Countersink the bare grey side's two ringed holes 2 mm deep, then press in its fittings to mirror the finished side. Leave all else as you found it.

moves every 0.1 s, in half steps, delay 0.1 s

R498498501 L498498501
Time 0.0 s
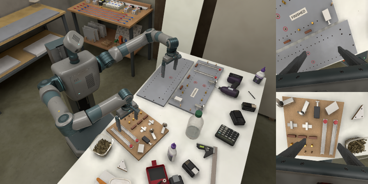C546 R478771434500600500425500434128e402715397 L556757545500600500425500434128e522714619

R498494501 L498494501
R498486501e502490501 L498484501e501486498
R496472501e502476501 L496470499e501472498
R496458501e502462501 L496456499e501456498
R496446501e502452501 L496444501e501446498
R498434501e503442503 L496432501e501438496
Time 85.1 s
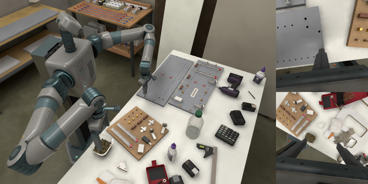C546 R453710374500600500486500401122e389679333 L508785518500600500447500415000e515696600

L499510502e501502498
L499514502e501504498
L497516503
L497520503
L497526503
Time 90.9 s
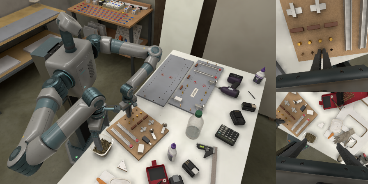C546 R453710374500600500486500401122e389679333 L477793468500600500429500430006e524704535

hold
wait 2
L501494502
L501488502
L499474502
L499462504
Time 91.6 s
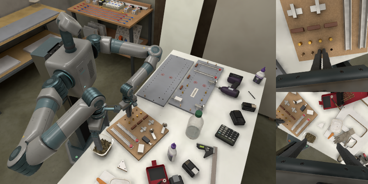C546 R453710374500600500486500401122e389679333 L478792468500600500429500430006e524703535

L504442507500498500500
L512428513500496500500
L525412522500494500500
L533402530500494500500e508424552
L542398540500492500500e505420563
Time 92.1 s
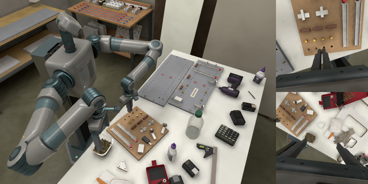C546 R453710374500600500486500401122e389679333 L481776471500600500431500428006e525692541

L552402548500492500500
L563418557500490500500
L574438565500490500500
L584462574500490500500
L592482581500490500500
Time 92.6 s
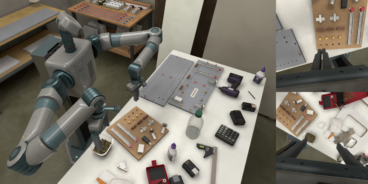C546 R453710374500600500486500401122e389679333 L493760481500600500435500424006e525681556

L595498582502490499500
L592512581502490499500e483508598
L584532574501490498500
L579554568499490498500
L566578559499492498500
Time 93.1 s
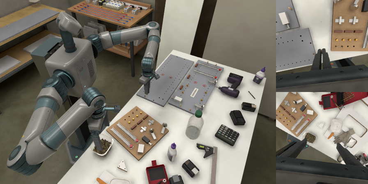C546 R453710374500600500486500401122e389679333 L513762497500600500441500419006e522681579

L557594551499492498500
L546598541499492498500
L536592534499492498500
L525574524e496540507
L514554515e498528501
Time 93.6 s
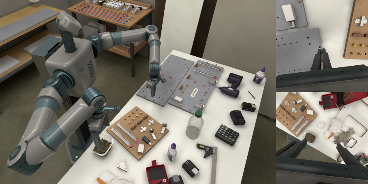C546 R454710374500600500486500401122e389679333 L524782506500600500446500416006e520693589

L506532509e499516498
Le501506496
hold
hold
hold
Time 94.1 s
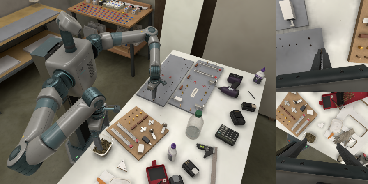C546 R453710374500600500486500401122e389679333 L525787507500600500446500416006e520696589

hold
L499504502
L499510502
L499512502
L501512502
L501510502
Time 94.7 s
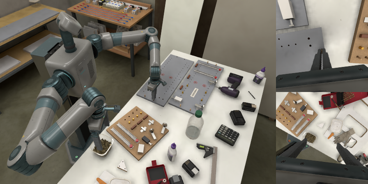C546 R454710374500600500486500401122e389679333 L525789508500600500446500416006e520697589

L499510502
L498510501
L498512501
hold
hold
